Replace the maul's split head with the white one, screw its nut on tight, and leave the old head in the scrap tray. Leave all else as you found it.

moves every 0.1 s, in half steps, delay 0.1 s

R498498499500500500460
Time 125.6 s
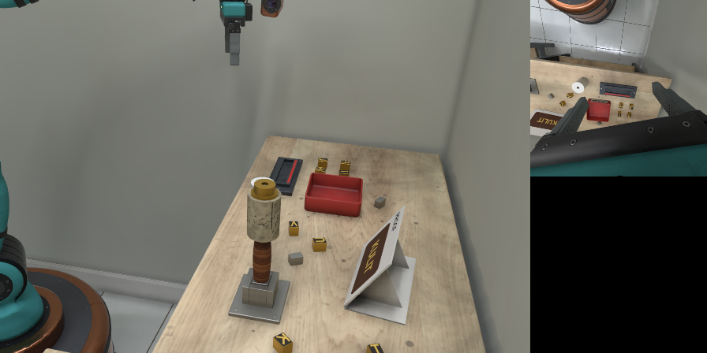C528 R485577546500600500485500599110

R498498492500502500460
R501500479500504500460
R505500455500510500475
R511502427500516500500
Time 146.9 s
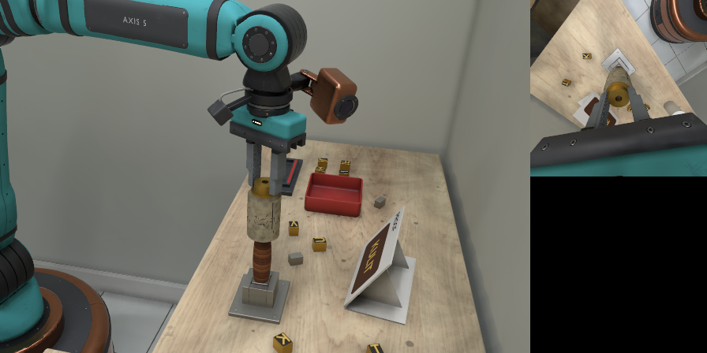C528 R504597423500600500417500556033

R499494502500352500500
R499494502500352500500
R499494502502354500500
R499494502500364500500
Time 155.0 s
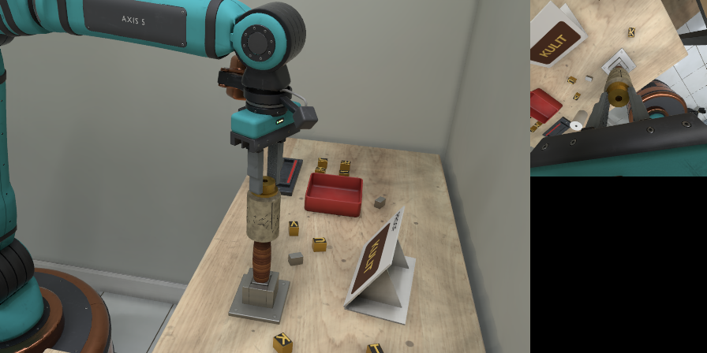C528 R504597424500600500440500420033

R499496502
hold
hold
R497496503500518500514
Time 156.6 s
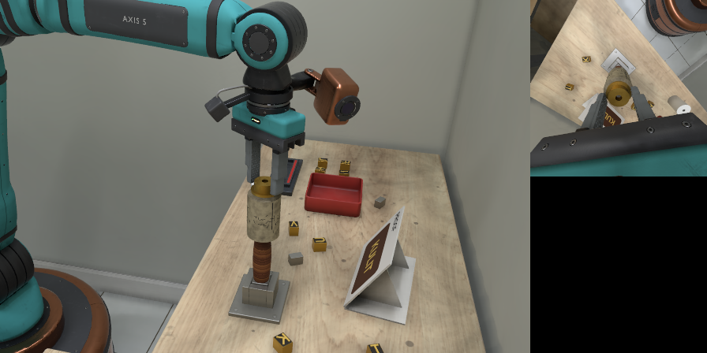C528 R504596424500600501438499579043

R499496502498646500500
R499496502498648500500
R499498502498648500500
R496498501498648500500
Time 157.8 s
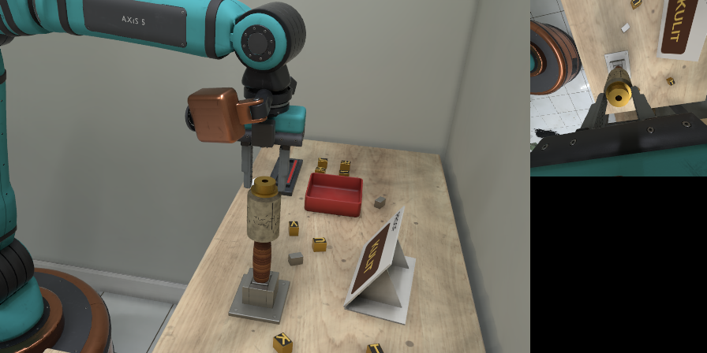C528 R504597424500600500597500475043

R497496503500648500500
R497498503500648502500
R499498502500646502500
R498498500502636500500
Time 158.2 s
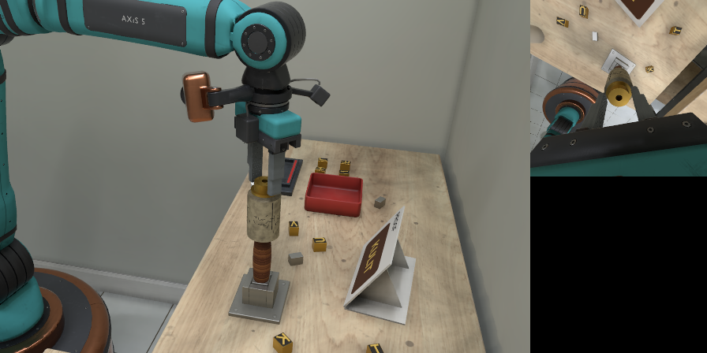C528 R504596424500600500547500412043

R498498500500620500500
R496496501500582500500
hold
hold
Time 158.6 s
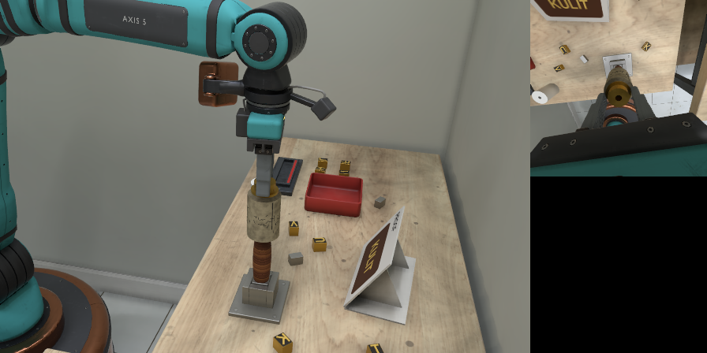C528 R504597424499600500486500401043

hold
hold
hold
R499498502500482498460
R499498502500460498460
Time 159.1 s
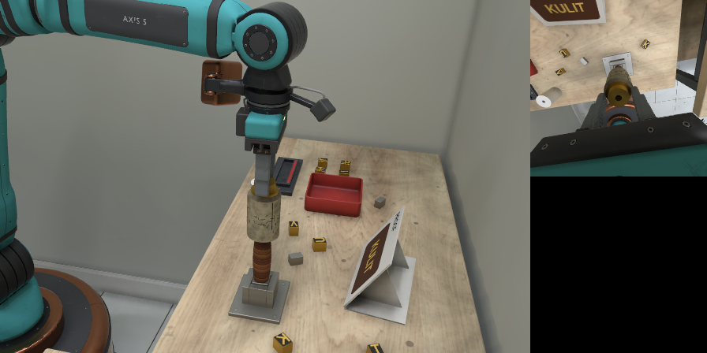C528 R504596424499600500483500401043

R499498502500420500460
R499496502500388500500
R499496502500364500500
R497496503500356500500
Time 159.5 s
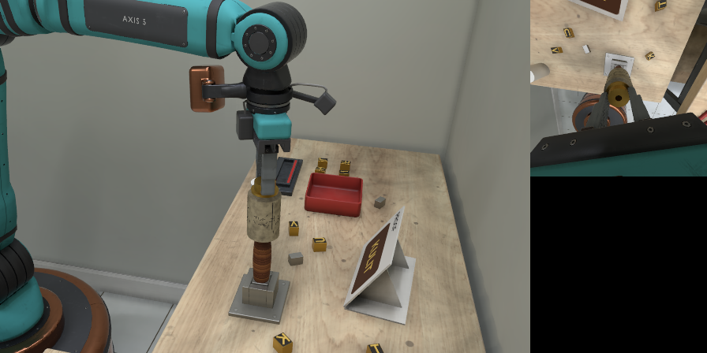C528 R504597424500600500527500404033

R496496501500352500500
R496496501500352500500
R496496501500352500500
R499496502500352500500
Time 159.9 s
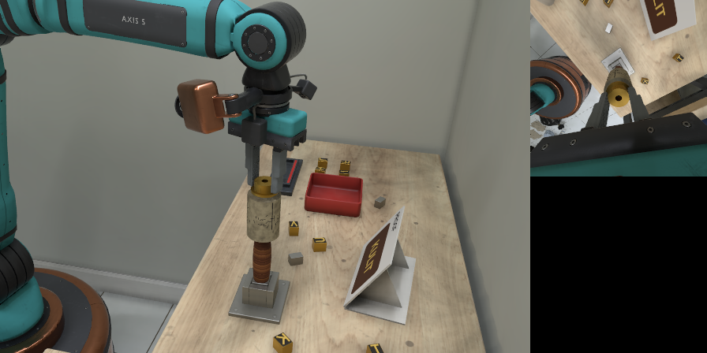C528 R504596423500600500589500455033

R499496502500354500500
R499496502500354500500
R497496503500352500500
R497496503500352500500
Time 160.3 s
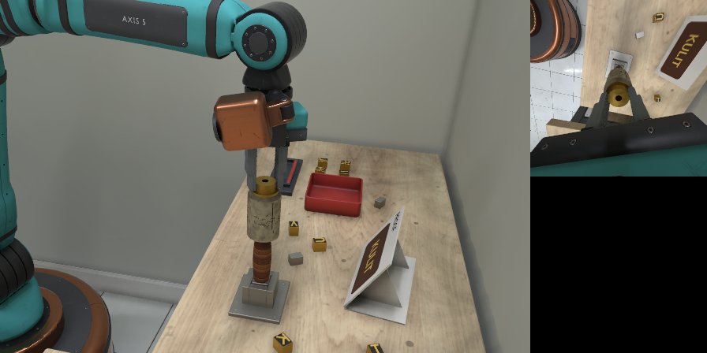C528 R504596424500600500594500535033

R496496501500352500500
R496496501500352500500
R498496500500352500500
R498496500500352500500
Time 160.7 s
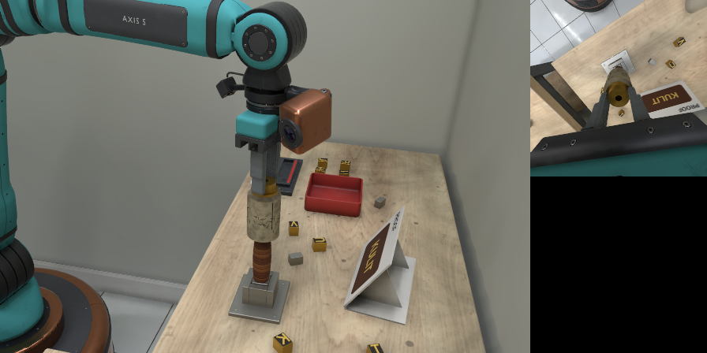C528 R504596424500600500537500593033

R499496502500352500500
R497496503500352498500
R497496503500352498500
R496496501500352498500
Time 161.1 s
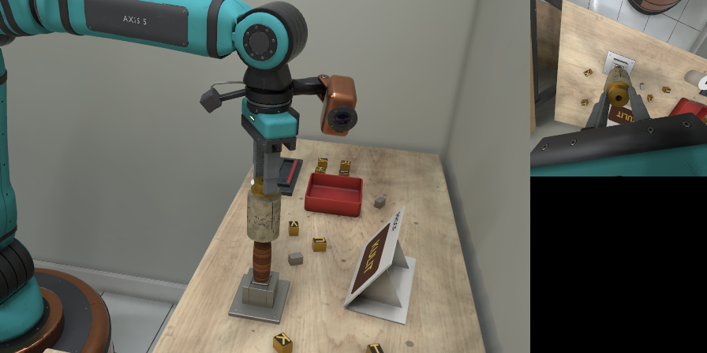C528 R504596424500600500456500590033

R498496500500352500500
R498496500500352500500
R498496500500354500500
R499496502500354500500
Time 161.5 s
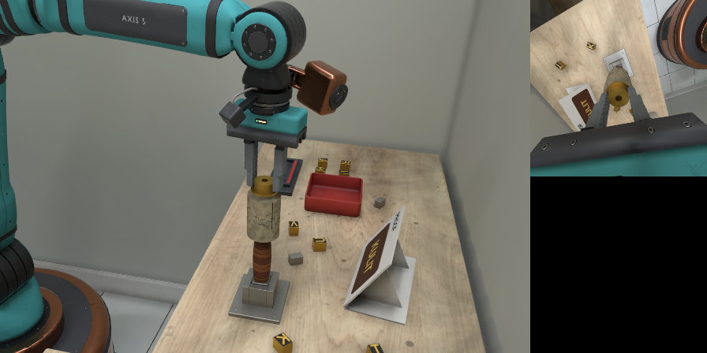C528 R504596424500600500404500528033

R499496502500352502500
R499496502500354502500
R498496500500364502500
R498494500500382502500
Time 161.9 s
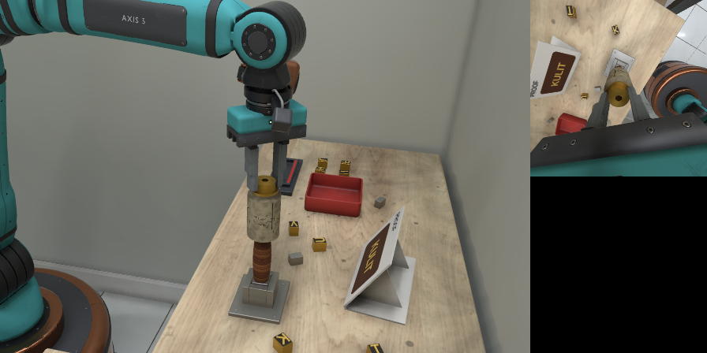C528 R504596424500600500414500448033

R496490501500418500500
R497486503
R497478503
R499472502
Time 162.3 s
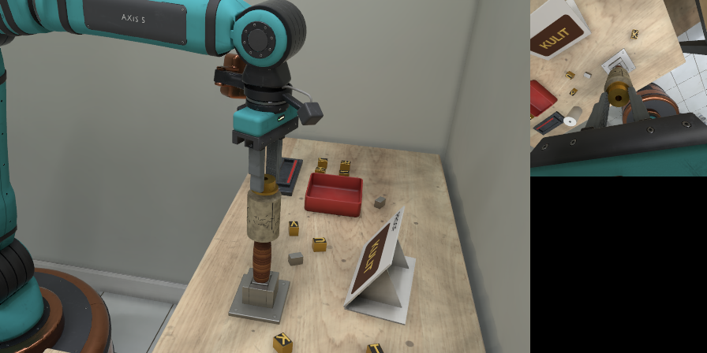C528 R504595424500600500445500416033

R499476502
R498484500
hold
hold
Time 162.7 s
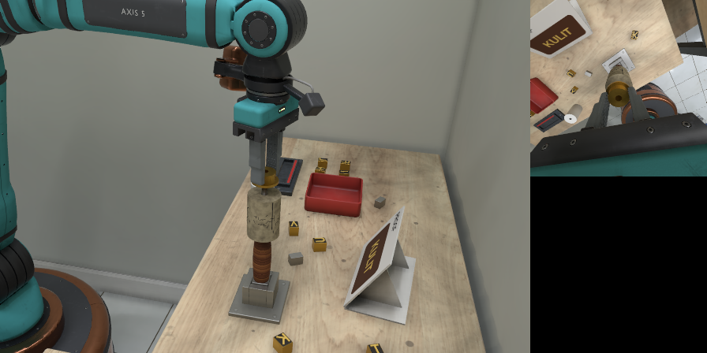C528 R504592424500600500446500416033

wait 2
R497484505
R496472509500498500500
R494468524500496500500
R492474541500494500500
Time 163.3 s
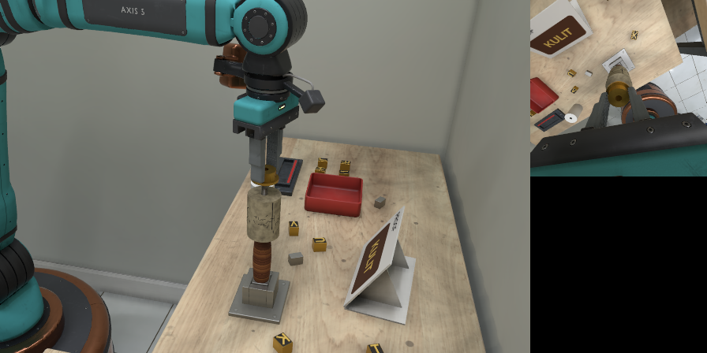C528 R504591424500600500446500416033

R488498567500490500500
R485524586500486500500
R482554601500484500500
R481576604500484500500
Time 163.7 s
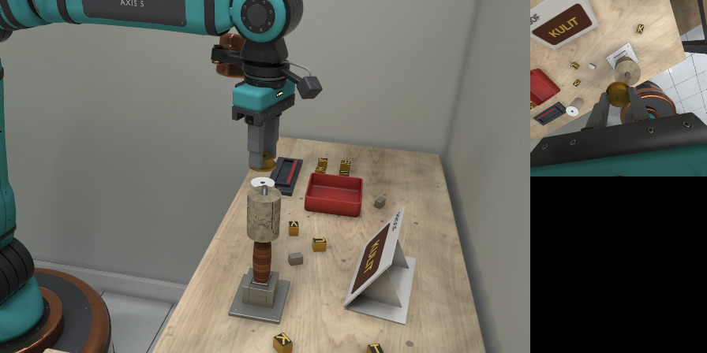C528 R503590432500600500450500414033

R484598593502484500500
R485612578502486500500
R488624561502490500500
R489632548500492500500
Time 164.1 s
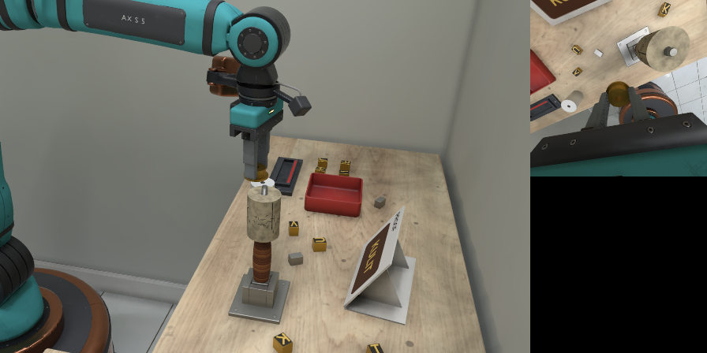C528 R500604448500600500458500409033

R492636535500494500500
R492638527
R494636518
R495632514502498500500
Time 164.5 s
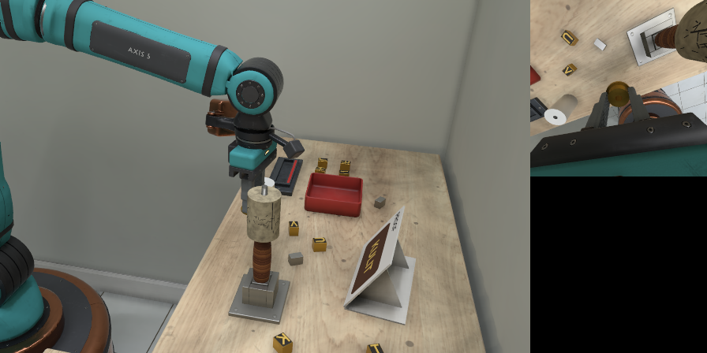C528 R499627454500600500461500408033

R496614507
R497592505
R497562503
R497540503
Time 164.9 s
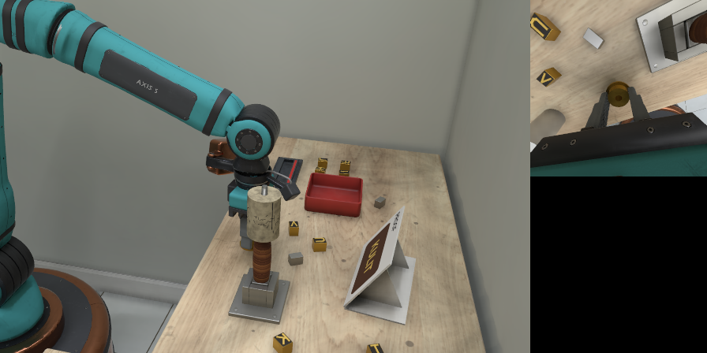C528 R499647456500600500462500408033

R498522500
R498508500
hold
hold
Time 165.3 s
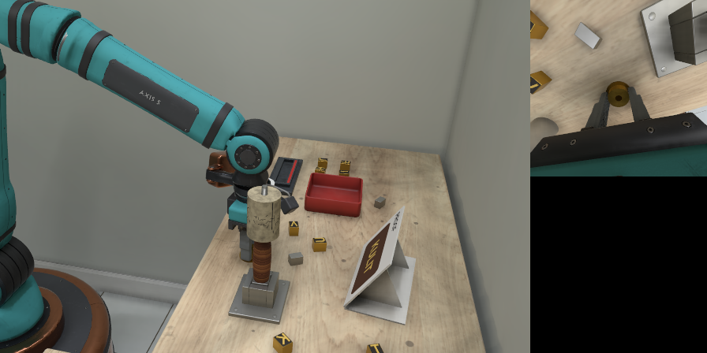C528 R499652456500600500462500408033

R498500500500500500539
hold
hold
hold
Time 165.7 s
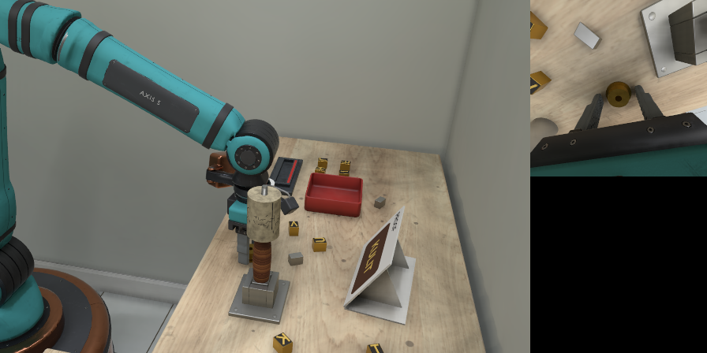C528 R499653456500600500462500408067

R498490500
R498478500
R498454500
R498424500
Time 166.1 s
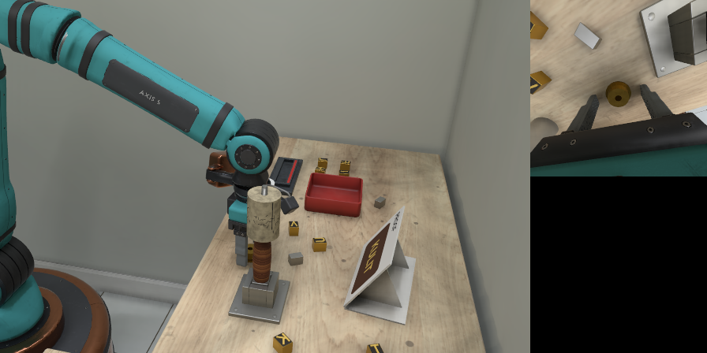C528 R499652456500600501462500408072

R500396500
R500374498
R500362494
R500356490498502500500
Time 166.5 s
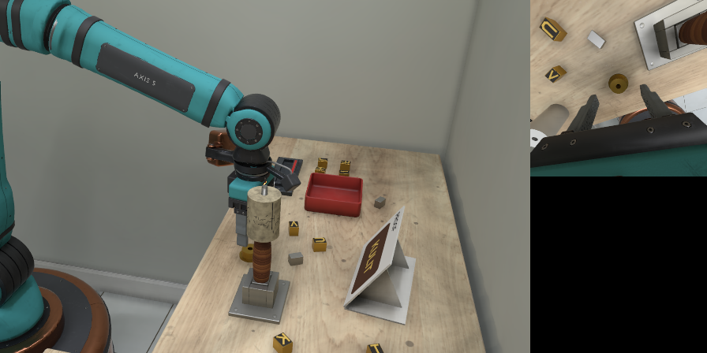C528 R499638455500600501462500408072

R502356483498504500500
R502358475500506500500
R503362464500508500500
R506370449500508500500
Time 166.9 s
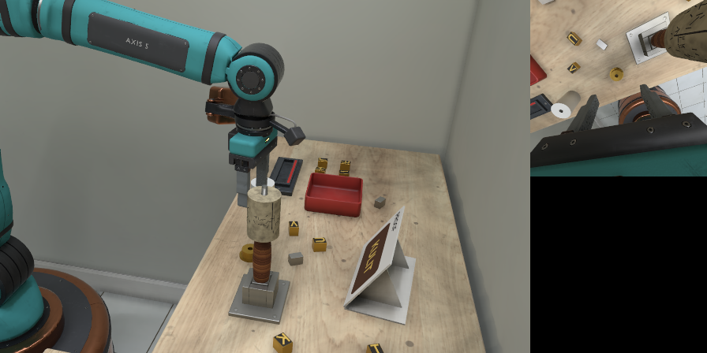C528 R500615453500600500460500408072

R508388434500512500500
R511412419500514500500
R513442404500516500500
R515468395498516500500
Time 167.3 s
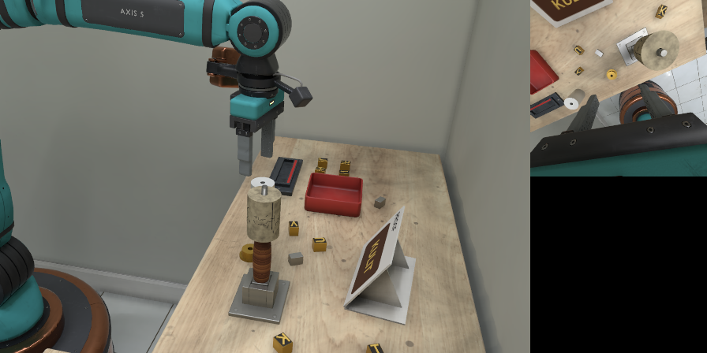C528 R501596444500600501455501411072

R514494400498516500500
R511518419498514500500
R507542445
R501562471
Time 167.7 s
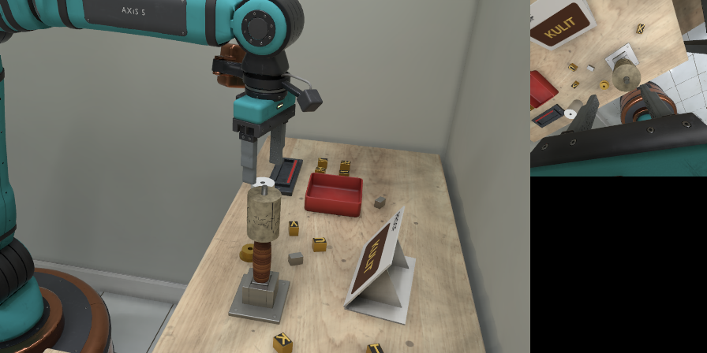C528 R504593428500600501448500415072

R499568488
R497562497
R498542500
R498522500
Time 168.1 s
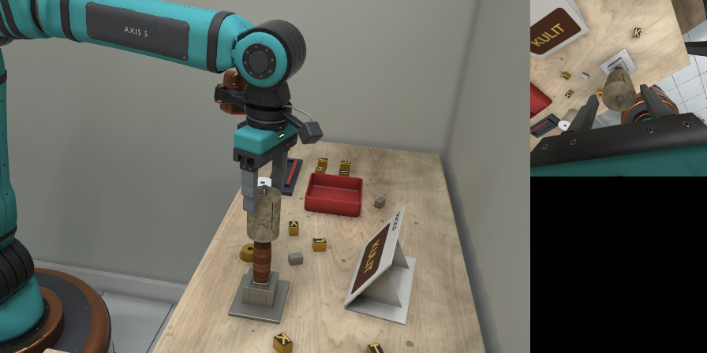C528 R504604424499600500446500416072

hold
hold
hold
R499498502500502498460
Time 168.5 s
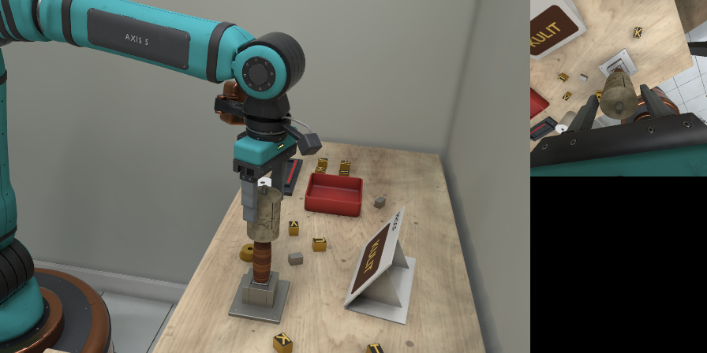C528 R504607424499600500446500416072

R499498502500502498460
R497498503500500500460
R496498501500500500490
R498496500500500500490
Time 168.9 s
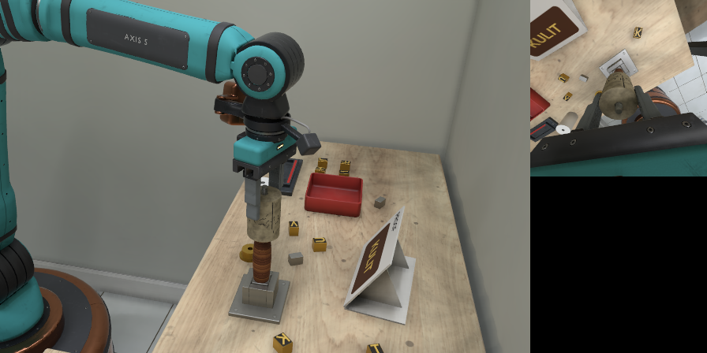C528 R504607424500600500446500416053

R498488500500500500490
R498476500
R499454502
R497434503
R497416503
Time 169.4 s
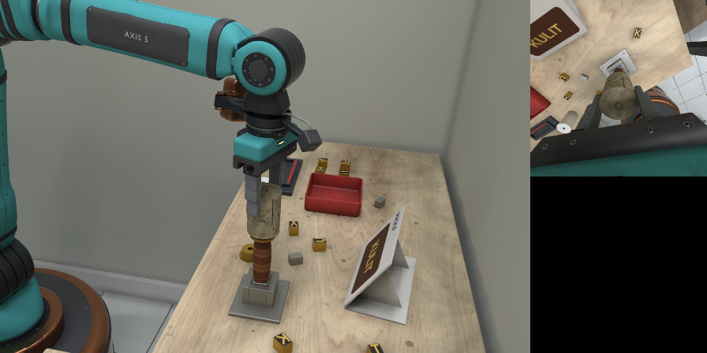C528 R504604423500600500446500416053

R498410500
R498410500
R498416500
R499432502
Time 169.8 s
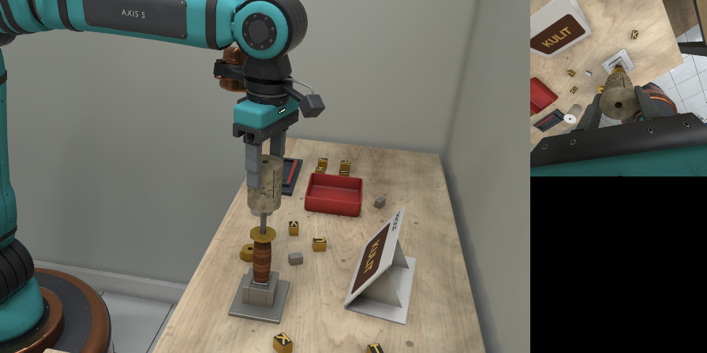C528 R504591424500600500446500416053

R497448503
R499470502
hold
R498492500
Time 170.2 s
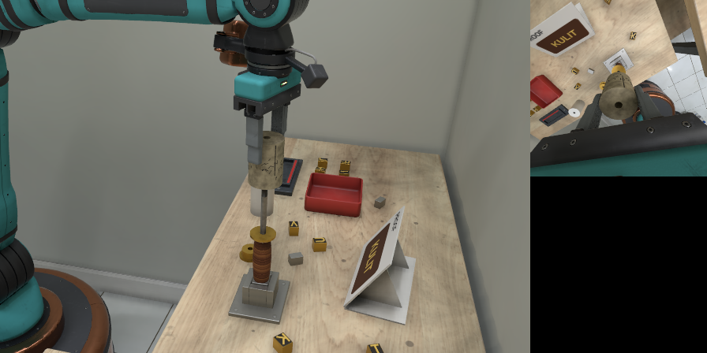C528 R504582424500600500446500416053

hold
hold
R500486506
R504478516500498500500
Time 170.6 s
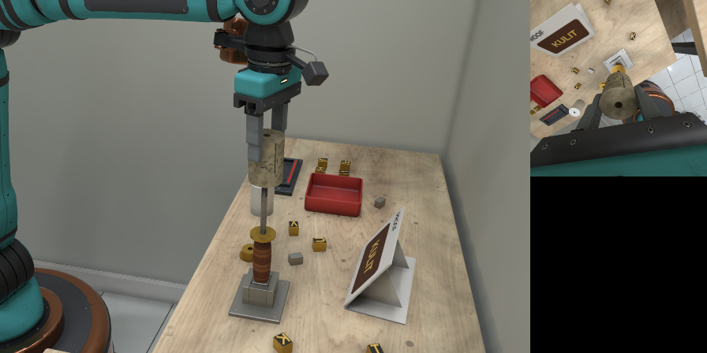C528 R504582423500600500446500416053

R513478536500494500500
R524486556500490500500
R537504583500484500500
R549520603500480500500
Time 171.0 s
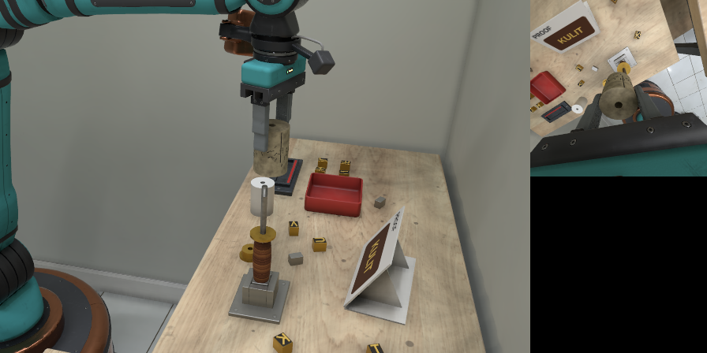C528 R507579429500600500449500414053

R554534616500478500500
R557542620500478498500
R557548620501478498500
R557550620501478498500
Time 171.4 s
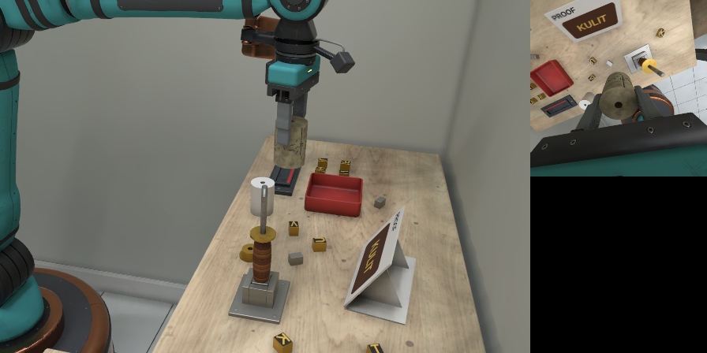C528 R516585447499600499459499409053

R555554620502480500500
R555556620502480500500
R554558618500480500500
R556560618500480500500
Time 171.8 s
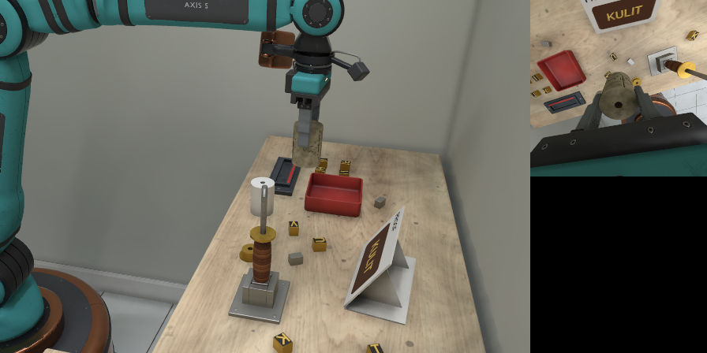C528 R525594466500600500470500405053

R554560616500480500500
R556562616502482500500
R554564614502482500500
R553566612502484500500
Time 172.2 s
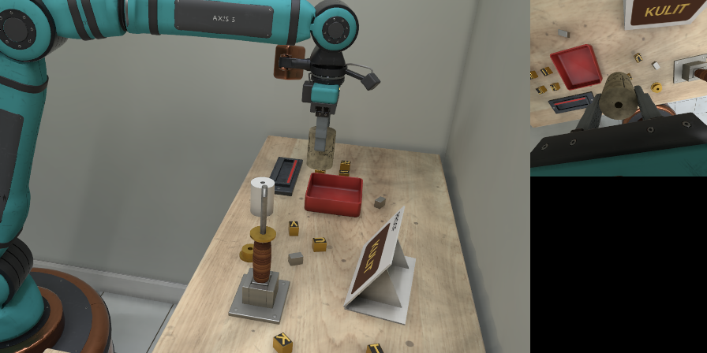C528 R534604485499600499480499402053

R552572609502484500500
R552576607501486498500
R547582597501486498500
R540586587500488500500
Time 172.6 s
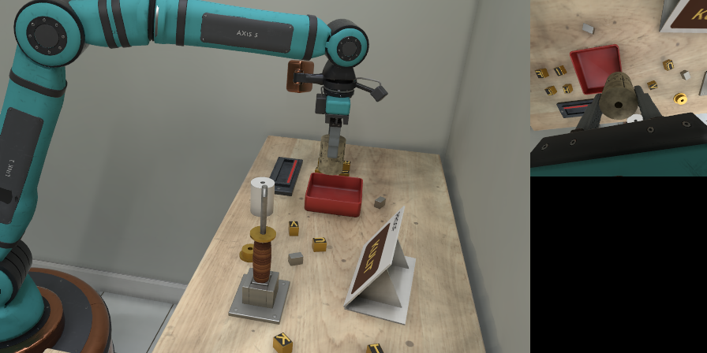C528 R543617502500600500489500401053

R528588561500490500500
R516590539
R506582517
R501572506
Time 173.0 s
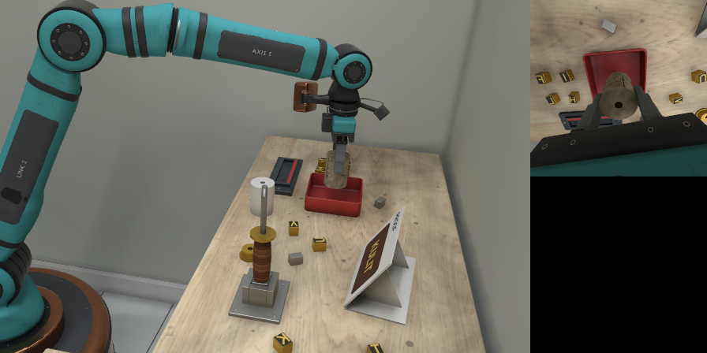C528 R548632513500600500494500400053

R498556500
R498538500
R498520499
hold
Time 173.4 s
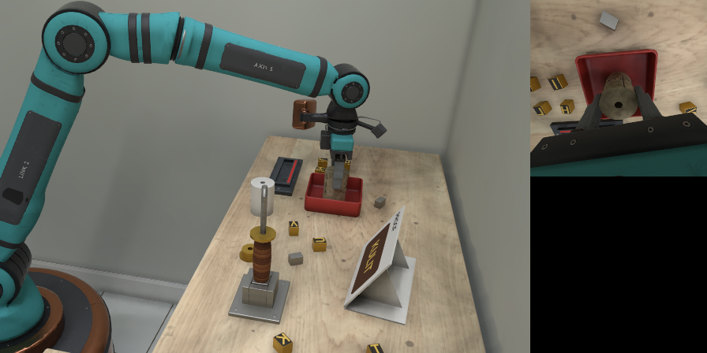C528 R548641513500600500494500400053

hold
hold
R498500500500500500519
hold
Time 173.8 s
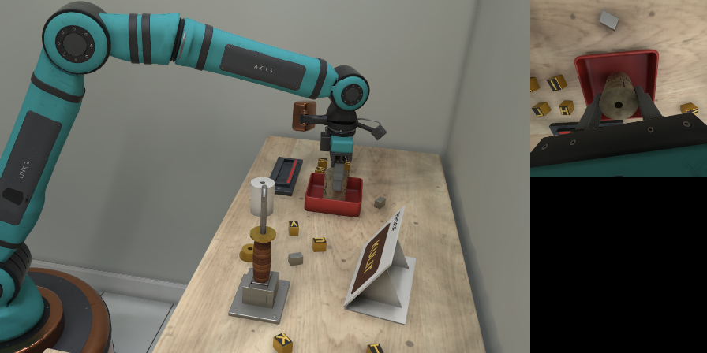C528 R548642513500600500494500400053

hold
hold
R498490499
R498478499
R498460499
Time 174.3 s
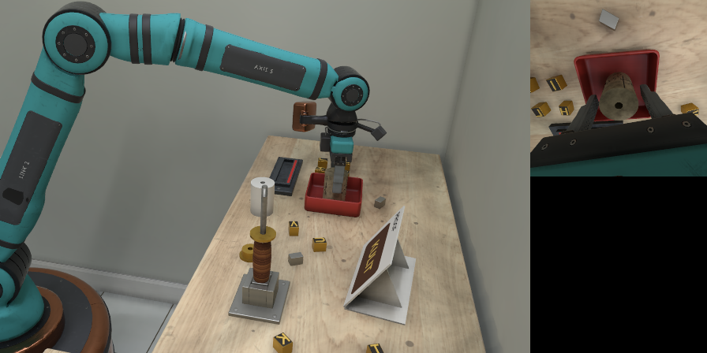C528 R548642513500600500494500400072

R498442500
R489436497
R471442493
R445452485500502500500
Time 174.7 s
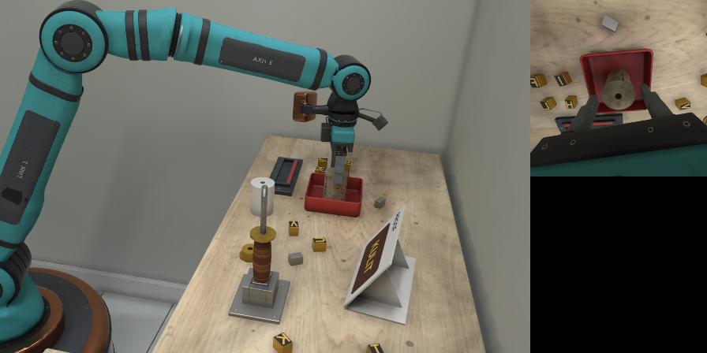C528 R548635513500600500494500400072

R416460476
R391466468500504500500
R377470463
R371476462500504500500
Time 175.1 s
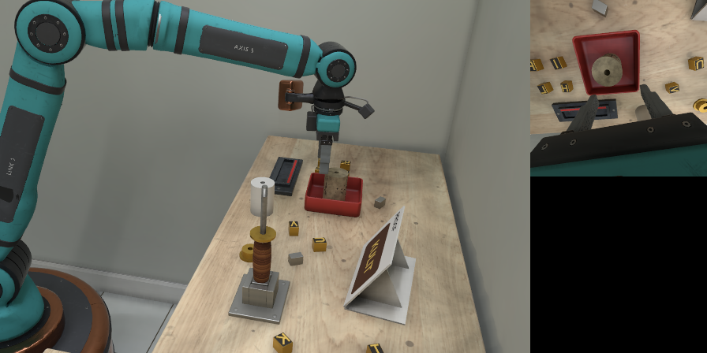C528 R537628510500600500493500400072

R367480463500504500500
R374490466
R389500468
R416512476499502502500
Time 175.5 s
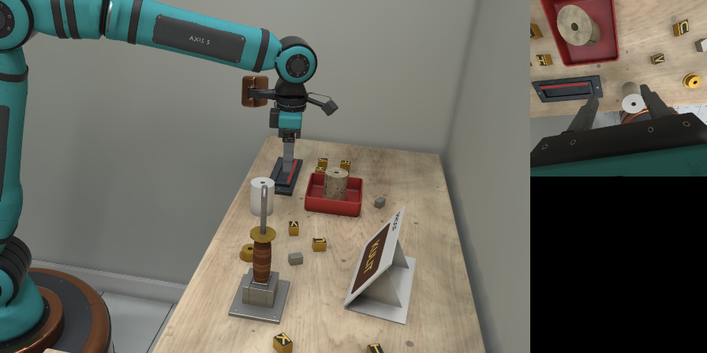C528 R516625504501600500491500400072

R444520483
R469520491
R484514496500502500500
hold
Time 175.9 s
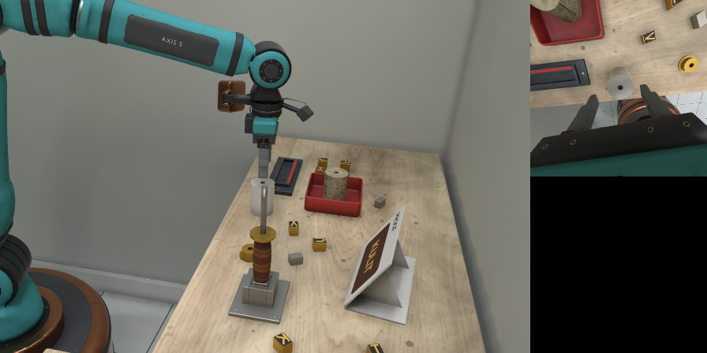C528 R505628500500600500490500400072

hold
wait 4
R500498498
hold
hold
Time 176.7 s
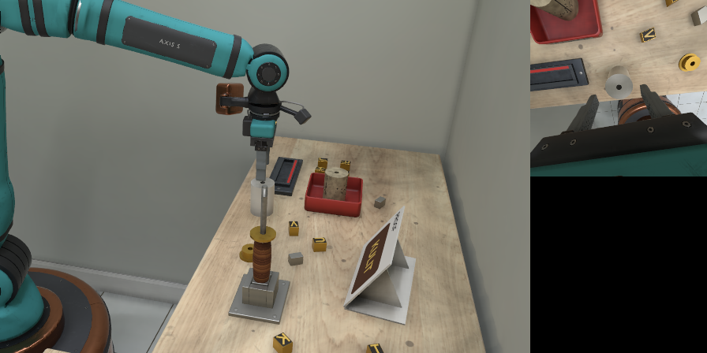C528 R504628500500600500490500401072

R500512498
R500526498
R500550498
R500566498
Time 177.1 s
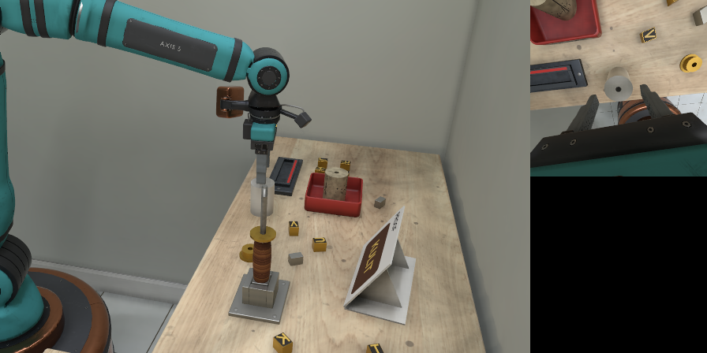C528 R505631500500600500490500401072

R500566500
R498554500
R498532500
hold
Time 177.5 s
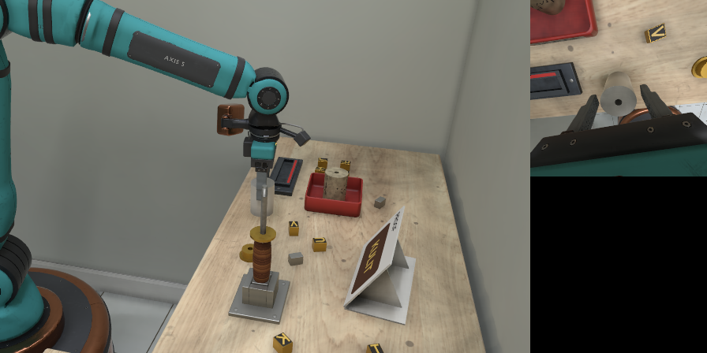C528 R505641500500600500490500401072

hold
hold
hold
R500498500500500500460
R500498500500500500460
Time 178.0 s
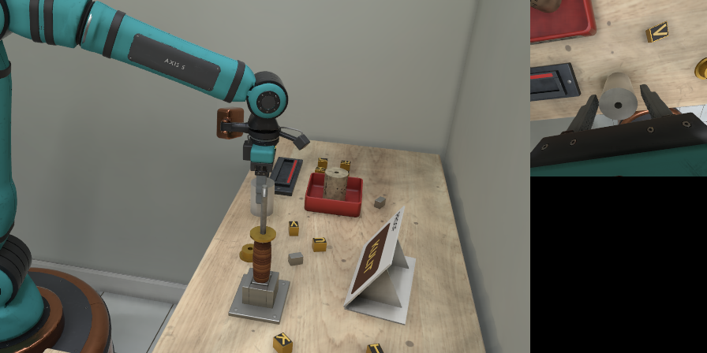C528 R505643500500600500490500401072

R498498500500500500460
R498498499500500500460
R498498499500500500490
R498498499500500500490
R498492500500500500490
R498484500
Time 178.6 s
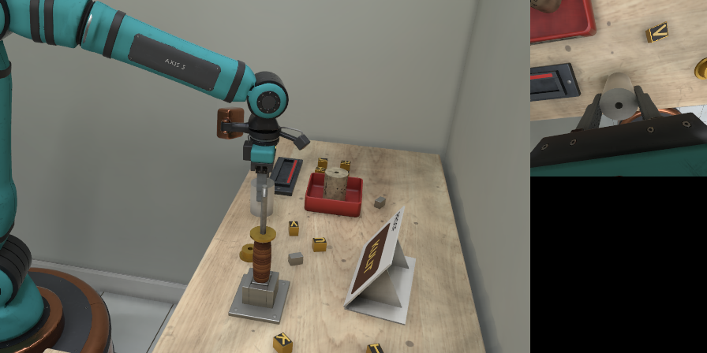C528 R505643499500600500490500401053

R498470500
R498452500
R498446500
R498450500
